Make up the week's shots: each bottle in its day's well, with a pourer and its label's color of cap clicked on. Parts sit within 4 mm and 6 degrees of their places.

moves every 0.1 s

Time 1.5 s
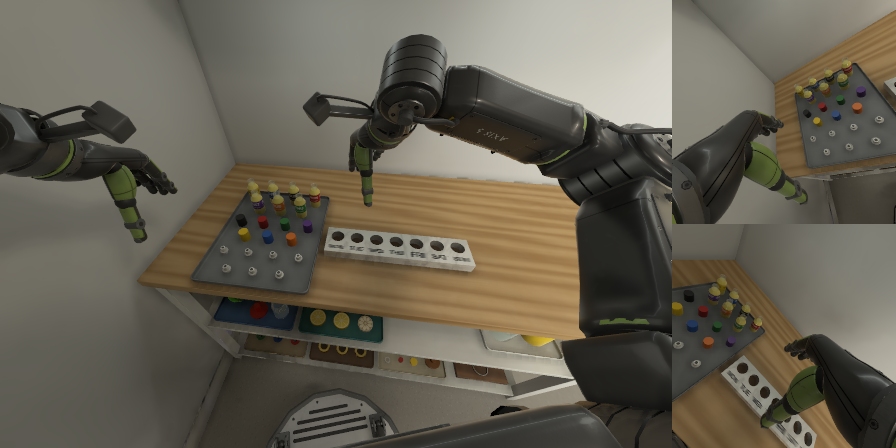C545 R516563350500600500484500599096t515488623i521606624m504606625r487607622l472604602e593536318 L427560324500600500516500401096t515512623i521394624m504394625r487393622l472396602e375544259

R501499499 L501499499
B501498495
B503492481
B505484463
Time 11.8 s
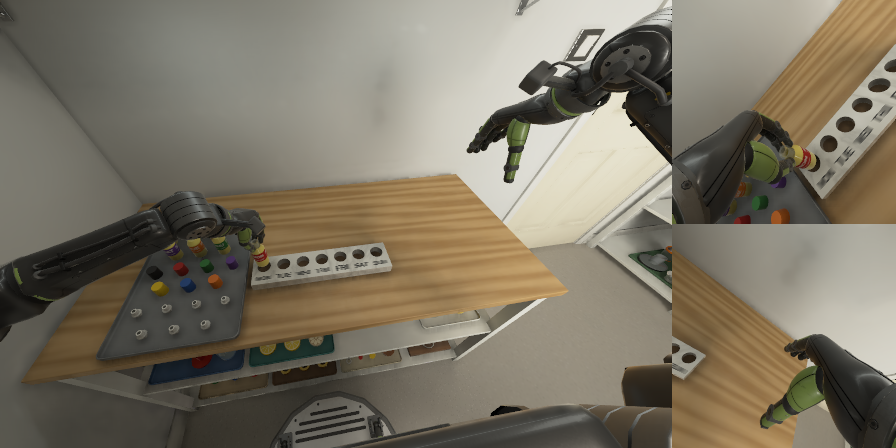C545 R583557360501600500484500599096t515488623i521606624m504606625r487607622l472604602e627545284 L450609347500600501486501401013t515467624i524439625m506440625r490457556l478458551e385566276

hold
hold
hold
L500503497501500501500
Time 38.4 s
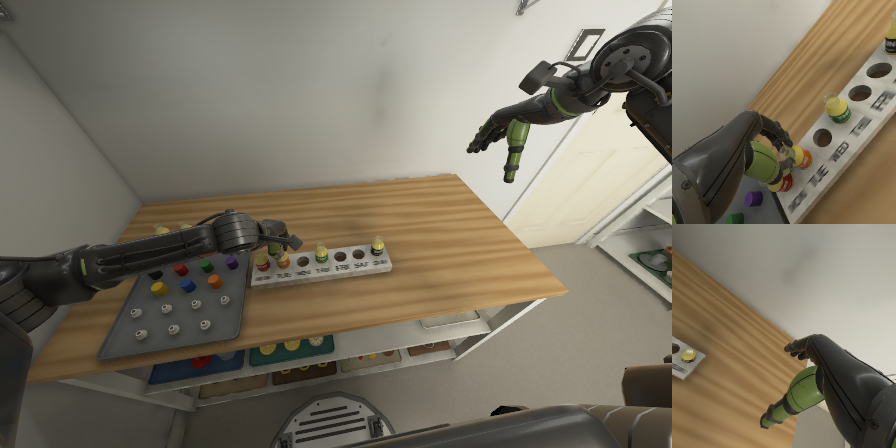C545 R583557360501600500484500599096t515488623i521606624m504606625r487607622l472604602e627545284 L463619349497600504486504401013t515468624i524439625m506440625r490457556l478458551e394566286

hold
Lt501485495i498507498m500508496
L499498499t500495499i499503500m500503499
L499497499t500501500i500499500m500499500
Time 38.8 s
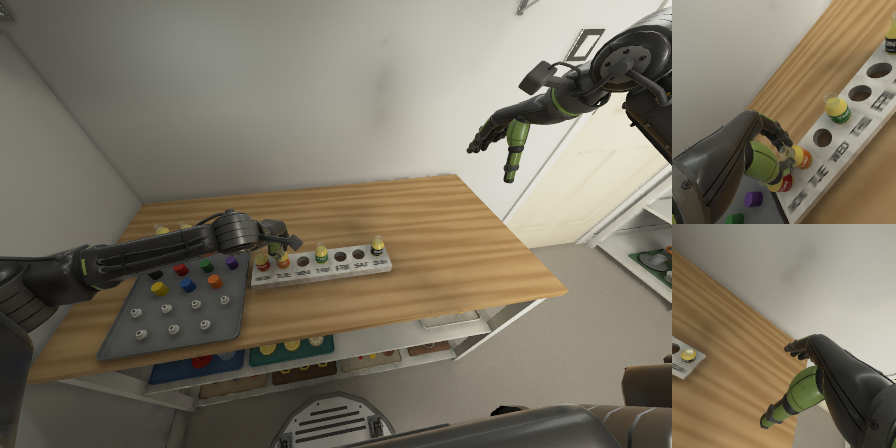C545 R583557360501600500484500599096t515488623i521606624m504606625r487607622l472604602e627545284 L463619349497600504486504401015t515469624i523438626m506439625r490457556l478458551e394566286

L499495499t500503500i500497500m500497500
L499483499t500505500i500495500m500495500
L495471500t500506500i500493500m500492500r500502504l500502504
L481470505t500504500i500495500m500494500r500501504l500501503
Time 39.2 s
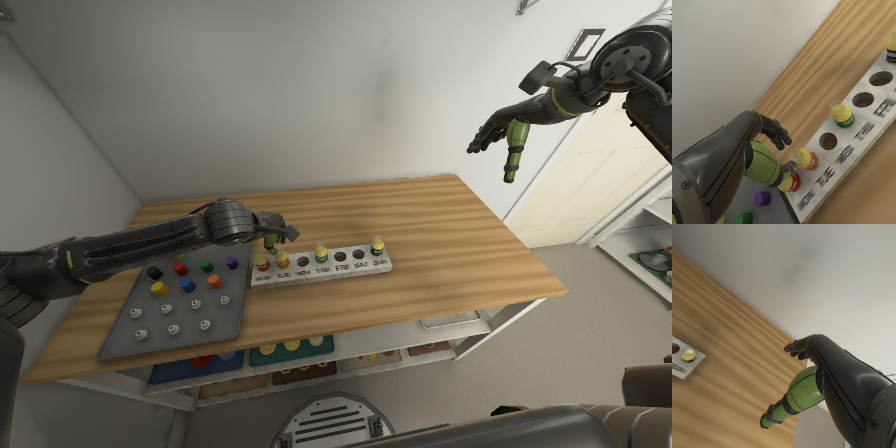C545 R583557360501600500484500599096t515488623i521606624m504606625r487607622l472604602e627545284 L462611349497600504485504401026t515474624i524433625m506433625r490458558l478459552e393563286

L465477511499500500500r500502507l501502506
L454488515r500500504l500501503
L450497517499501499500r500500504e482494479
L448502517r500500502l500500502e484495480
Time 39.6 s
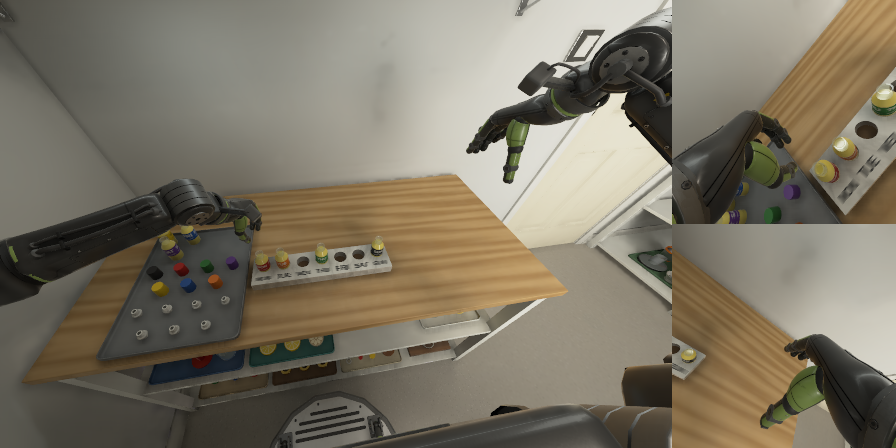C545 R583558360501600500484500599096t515488623i521606624m504606625r487607622l472604602e628546284 L442607356498600503485502401029t515475624i524431625m506431625r490459563l478461556e386559278

L448502517500501500500r500500502l501501502e487495483
L449502516499501500500l501500502
L448501516r500501501l500500502
L448502517r500501501
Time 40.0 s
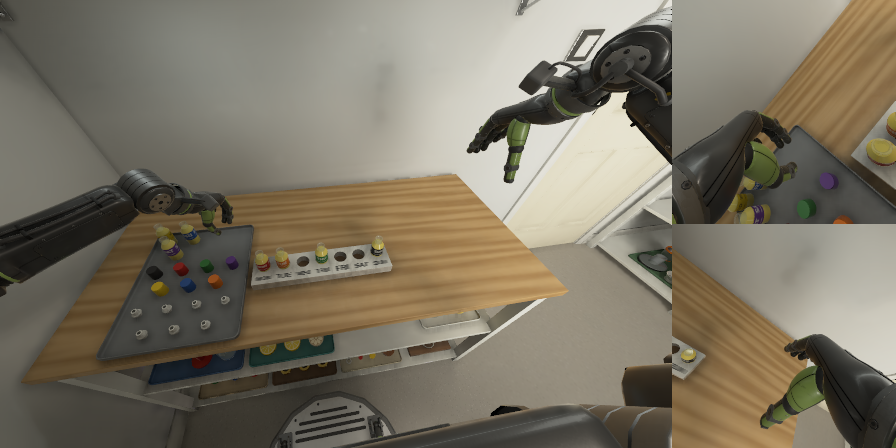C545 R583557360501600500484500599096t515488623i521606624m504606625r487607622l472604602e628545284 L420608363498600501484501401029t515475624i524431625m506431625r490459565l479461559e381557272

L449503517500501499500r500501501l500500501
L449502517
L449502516499501500500
L450502516
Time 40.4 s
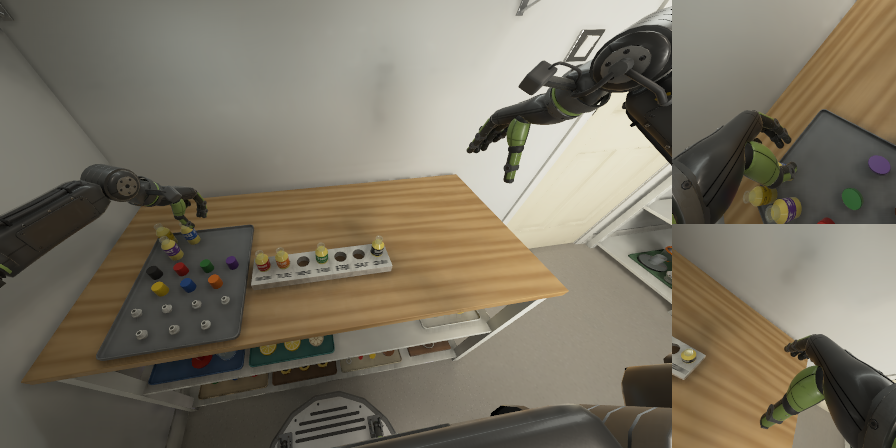C545 R583557360501600500484500599096t515488623i521606624m504606625r487607622l472604602e628545284 L401609370500600501483501402029t515475624i524431625m506431625r490460566l478461560e382559272

L453502515500501500500
L462501512500501500500
L473501508
L486500503
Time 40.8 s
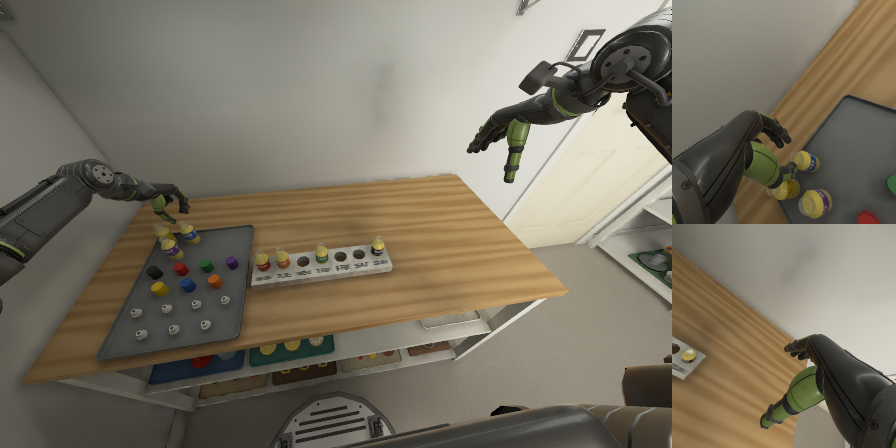C545 R583557360501600500484500599096t515488623i521606624m504606625r487607622l472604602e628545284 L384610376500600500481500402029t515475624i524431625m506431625r490460566l478461560e386560278

L495499500
hold
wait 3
L501499499
hold
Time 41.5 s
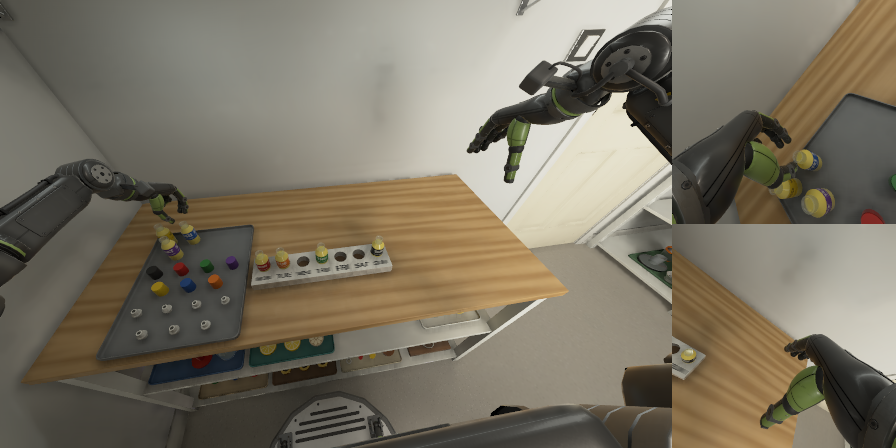C545 R583557360501600500484500599096t515488623i521606624m504606625r487607622l472604602e628545284 L383610376500600500481500402029t515475624i524431625m506431625r490460566l478461560e386560278

hold
hold
L500507499
L501515498e501502502
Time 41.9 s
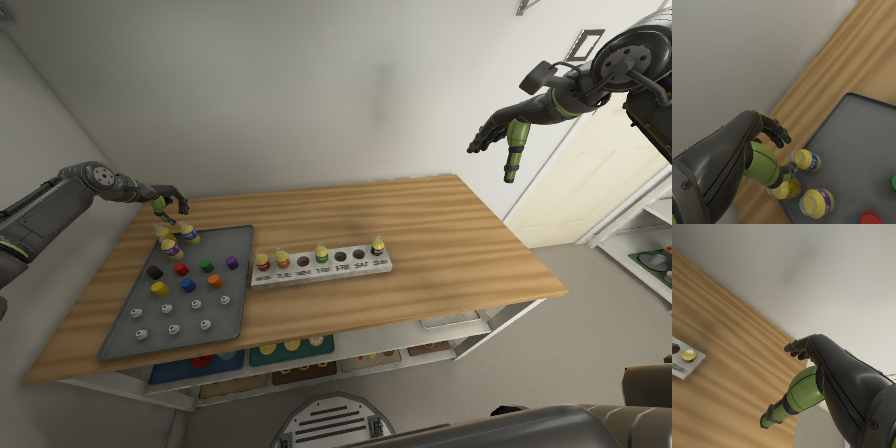C545 R583557360501600500484500599096t515488623i521606624m504606625r487607622l472604602e628545284 L383612376500600500481500402029t515475624i524431625m506431625r490460566l478461560e386561278

L501516498e501503502
Re500498500 L500512499t500496501i500506500m500506500e502505502
L500512499t500499500i500501500m500501500e503506502
L500509499t500492499i500504499m500504499r500500499l500500499e503507502
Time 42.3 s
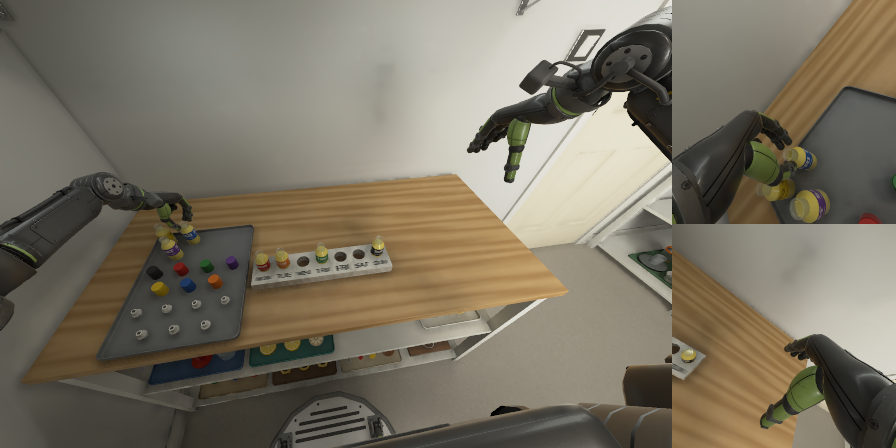C545 R583557360501600500484500599096t515488623i521606624m504606625r487607622l472604602e628545283 L383617376500600500482500402024t515473624i524434625m506434625r490460566l478461560e387563279

L500506498t500495500i500505500m500505500r500500501l501500500e502505502
Lt500497500i500504500m500505500
Lt500498501i500504501m500504501r500500501
Lt500497499i500501499m500501499
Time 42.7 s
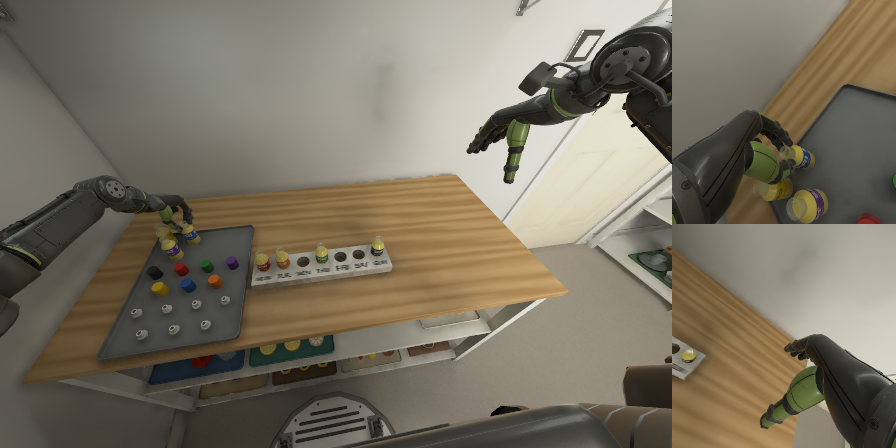C545 R583558360501600500484500599096t515488623i521606624m504606625r487607622l472604602e628545283 L383619376500600500481500402017t515470625i524438626m506438626r490460566l479461560e387564279

Lt501488496i499505498m500504497r500500497l500500498
Lt502480493i499508497m499508496l500500497
Lt502479493i498510497m499509496r500500497
Lm499510496r500500497l501500497
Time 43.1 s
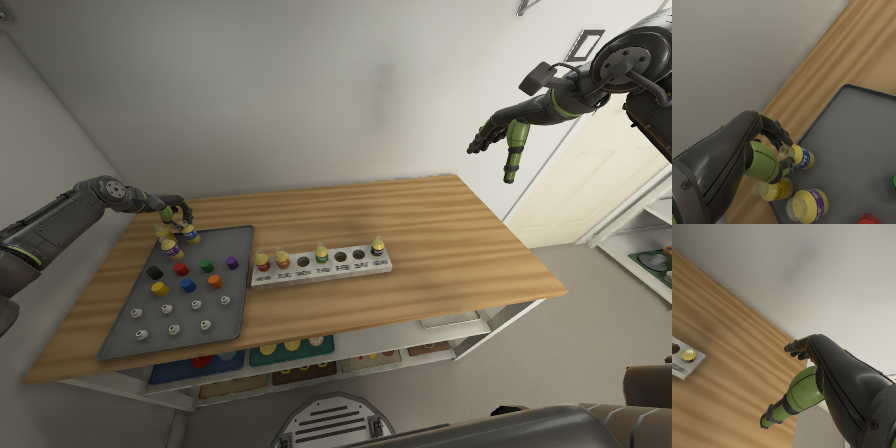C545 R583558360501600500484500599096t515488623i521606624m504606625r487607622l472604602e628545283 L383619376500600500481500402014t515467623i524438625m506438624r490460563l479461557e387564279

L501497499i498511496r500500497
L507488498r500500497l501499498
L516478496r500500497l500500498
L532477494
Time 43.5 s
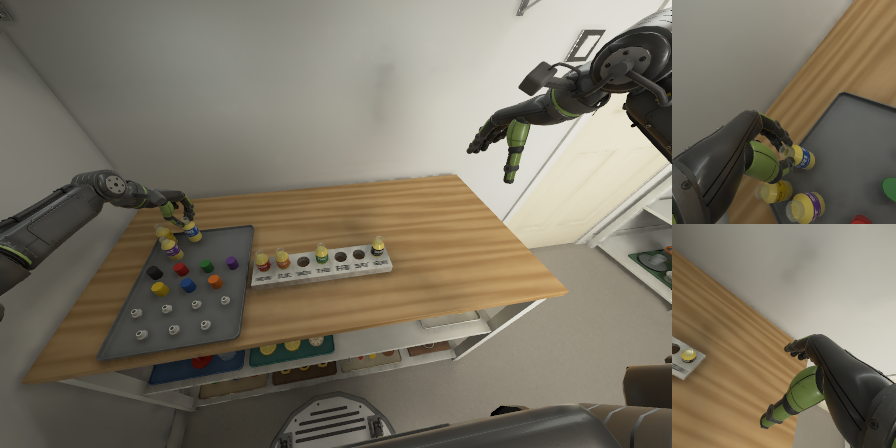C545 R583558360501600500484500599096t515488623i521606624m504606625r487607622l472604602e628545283 L387615375500600500481500402013t515467624i524438625m506439624r491460560l479460554e386562277

L545482492500499500500t502481493r500499497l500500498
L552485491
L552486490e499490500
L552487490r499499499l500499499
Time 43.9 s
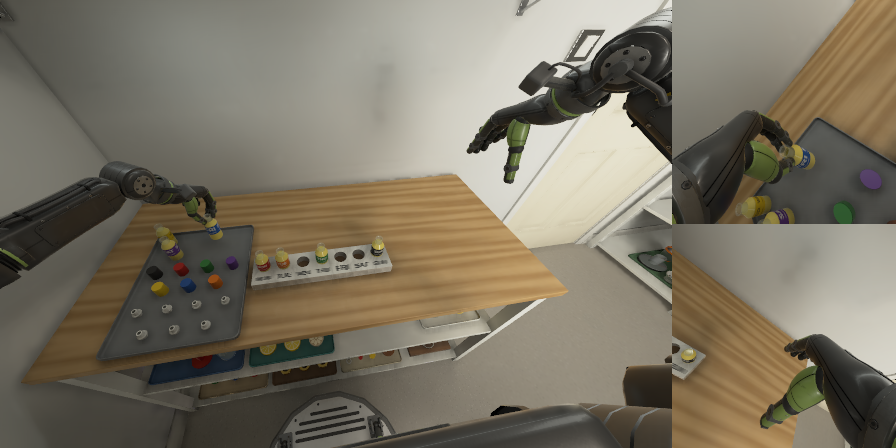C545 R583557360501600500484500599096t515488623i521606624m504606625r487607622l472604602e628545283 L410608371499600500482500402013t515467624i524438625m506439624r491459558l479460552e384558275

L552487490
L552487491500499499500
L552487491m500509497r500499499l500499499
L552486490
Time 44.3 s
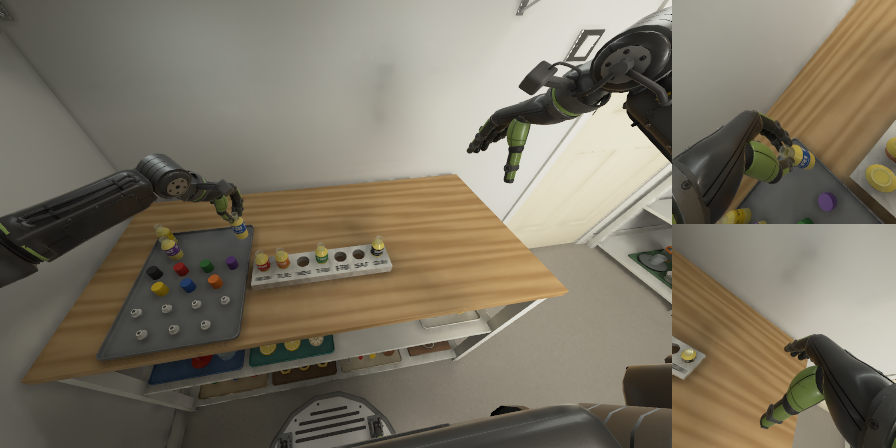C545 R583557360501600500484500599096t515488623i521606624m504606625r487607622l472604602e628545283 L433604368500600500483500401013t515467624i524438625m506439625r490458557l478459551e387556280

L552486490e515492518
L551487490e517492519
L551487490e520492521
L552487490
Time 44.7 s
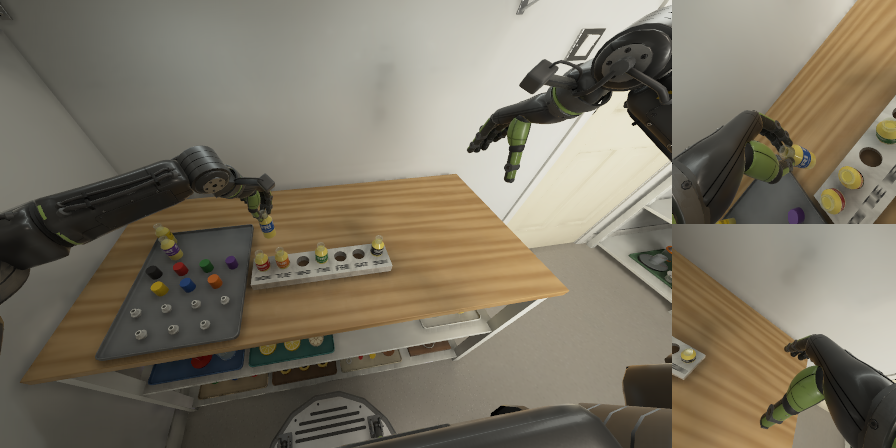C545 R583557360501600500484500599096t515488623i521606624m504606625r487607622l472604602e628545283 L453599365500600500483500401013t515467624i524438625m506439625r490458556l478459551e393552288

L552486490500499499500
L551486490
L551488490
L552488489e536491522
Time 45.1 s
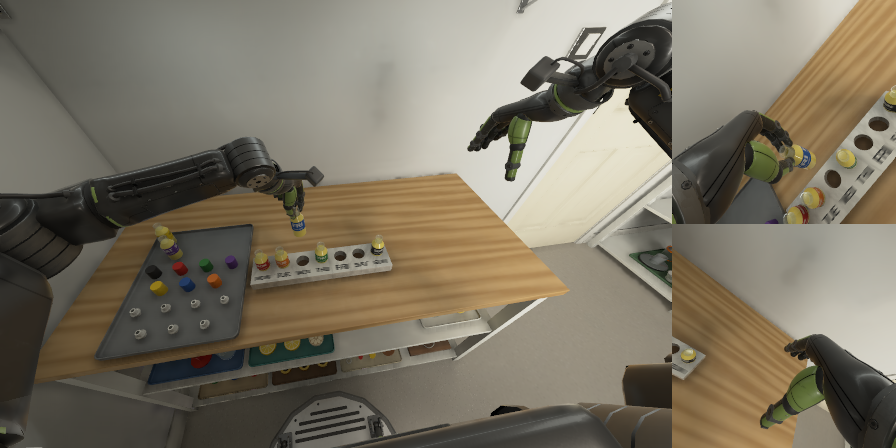C545 R583556360501600500484500599096t515488623i521606624m504606625r487607622l472604602e627545284 L478593361500600500484500401013t515467624i524438625m506439625r490458556l478459551e406550297

L551490489500499500500e537492520
L550499490e541496519
L547511490
L537525492
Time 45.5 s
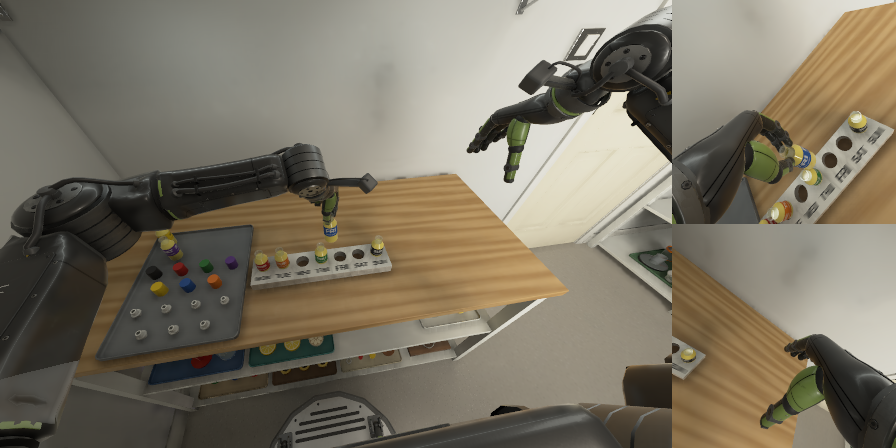C545 R583557360501600500484500599096t515488623i521606624m504606625r487607622l472604602e627545283 L499595357500600500485500401013t515467624i524438625m506439625r490458556l478459551e422549305

L525536494
L512536496
L504527497
L500513498
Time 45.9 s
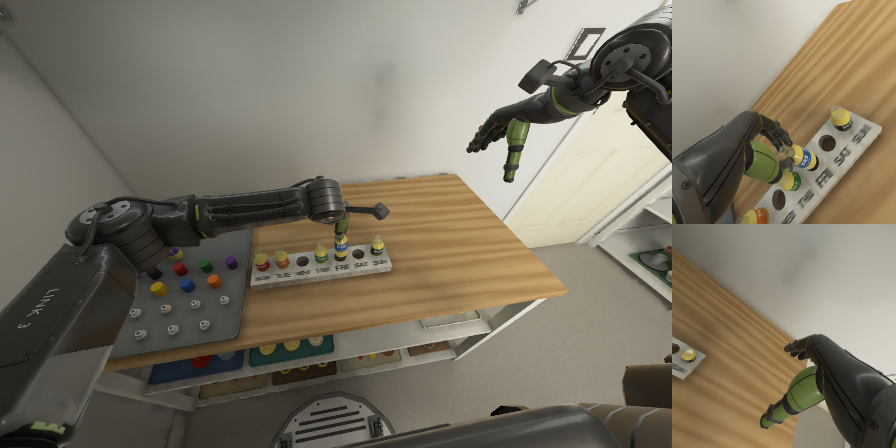C545 R583557360501600500484500599096t515488623i521606624m504606625r487607622l472604602e627545283 L504609356500600500485500401013t515467624i524438625m506439625r490458556l478459551e428557307

L500503498
hold
hold
L499503498503499502500e504499501
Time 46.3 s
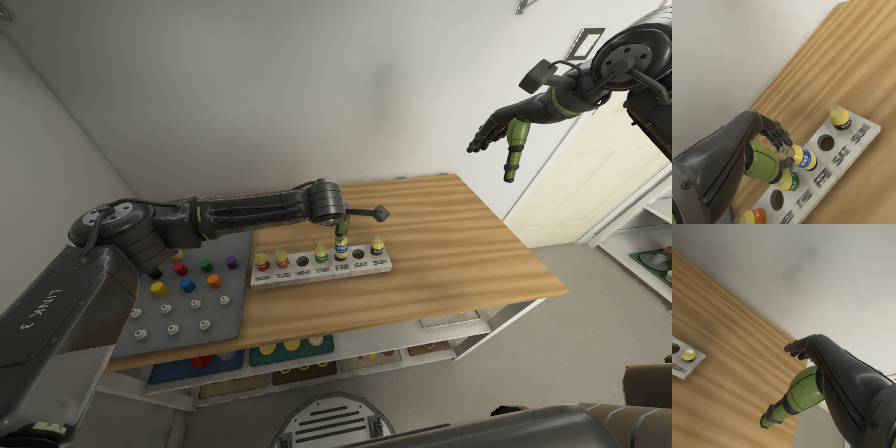C545 R583557360501600500484500599096t515488623i521606624m504606625r487607622l472604602e627545284 L504610356500600500485500401013t515467624i524438625m506439625r490458556l478459551e428558307

L499507497505499503500
L500507497504500502500
L499507497
L499508498
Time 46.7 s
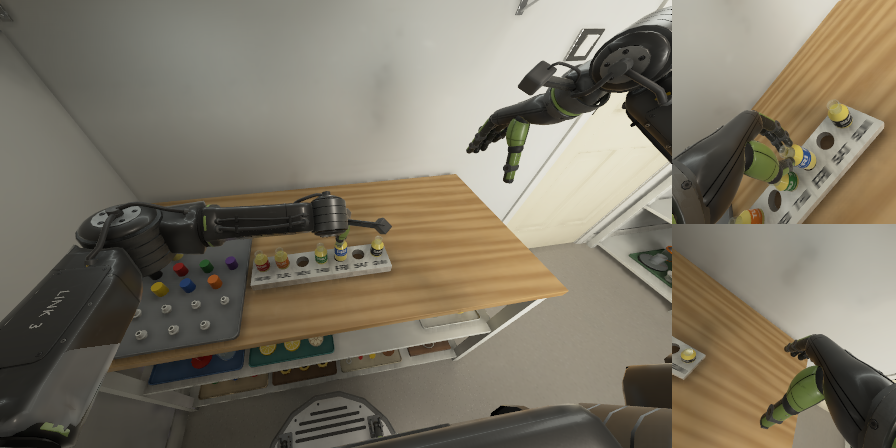C545 R583558360501600500484500599096t515488623i521606624m504606625r487607622l472604602e627545283 L504614356497600505486504401013t515467624i524438625m506439625r490458556l478459551e429559307

L499510499
L499511499
L499510499
L499505499
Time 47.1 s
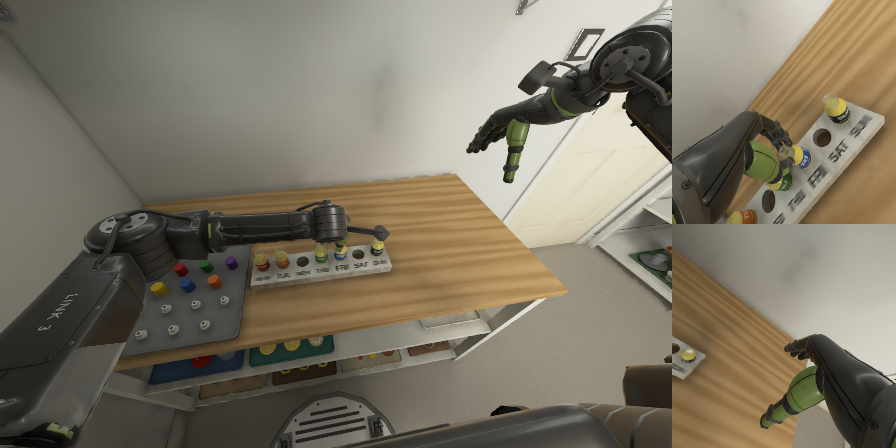C545 R583557360501600500484500599096t515488623i521606624m504606625r487607622l472604602e627545283 L504619356497600505486504401013t515467624i524438625m506439625r490458556l478459551e429562306

L499501499
hold
hold
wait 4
L498499499
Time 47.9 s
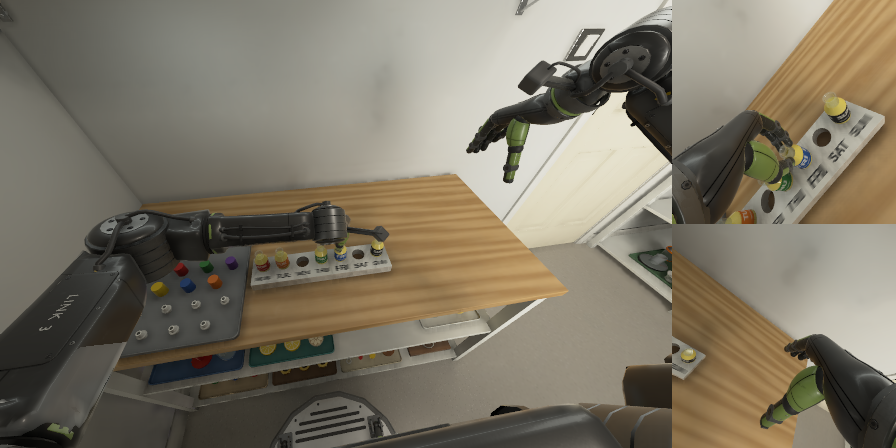C545 R583557360501600500484500599096t515488623i521606624m504606625r487607622l472604602e627545283 L504619356497600505486504401013t515467624i524438625m506439625r490458556l478459551e429563306

hold
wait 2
Lt501490497i499506498m500505498
L500498499t499500500i500501500m500501500
L500497499t500502500i500498500m500498500
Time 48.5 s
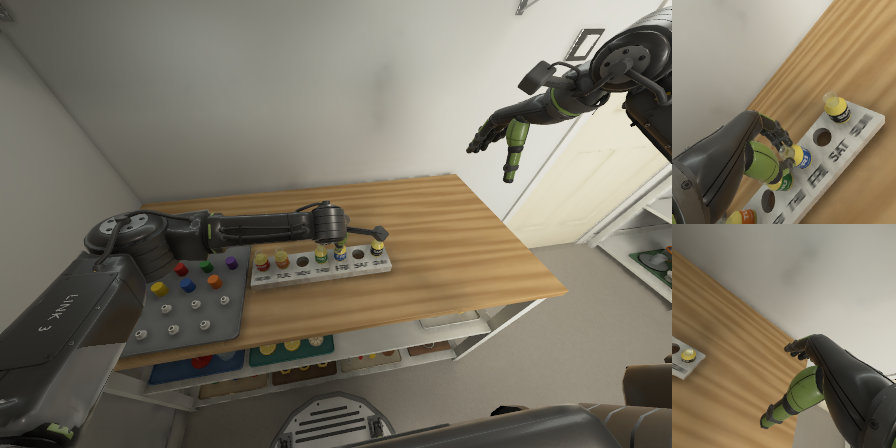C545 R583557360501600500484500599096t515488623i521606624m504606625r487607622l472604602e627545283 L504619356497600505486504401015t515468624i524438625m506439625r490458556l478459551e429563306

L499494499t500504500i500496500m500496500
L499483499t500505500i500493500m500493500r500501502l500501501e501488502
L496473499t500506500m500494500l501503503e498481502
L481471500i500497500r500501506l500502505
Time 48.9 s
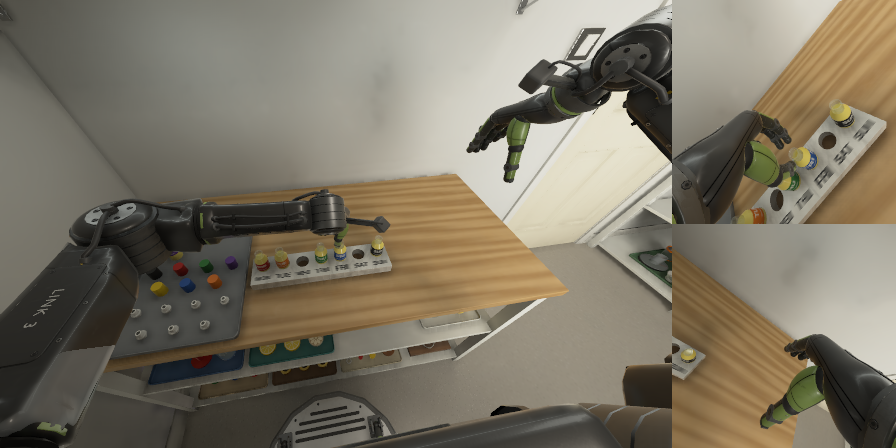C545 R583557360501600500484500599096t515488623i521606624m504606625r487607622l472604602e627545283 L503611356497600505486504401028t514474624i524431625m506432625r490459558l479461553e428558307

L465475501r500501504
L453485502499500500500l500500502
L448496502499501500500r500500502l501500502
L447501502r500500502e459499479
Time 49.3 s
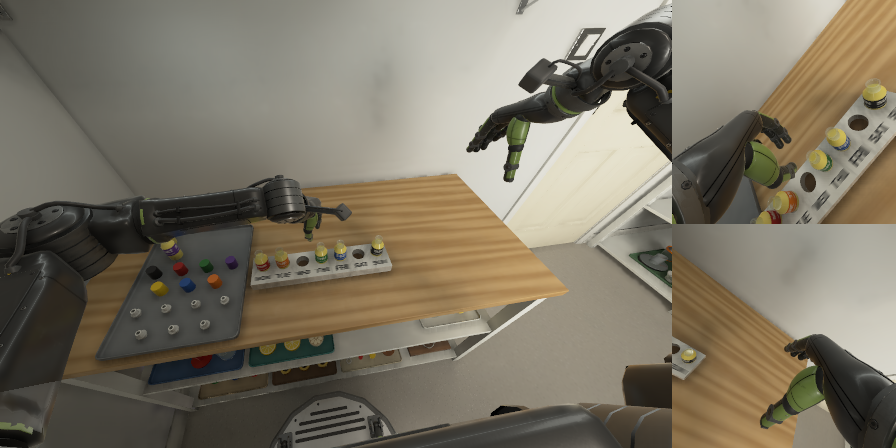C545 R583557360501600500484500599096t515488623i521606624m504606625r487607622l472604602e627545284 L483606357497600504485504401029t514475624i524431625m506431625r490460562l479461557e412555301

L447501501r500500502e461497477
L447501501499500500500r500500502l500500502e463497475
L447501501r500500502e465500473
L447500502499501499500r500500502e468499472
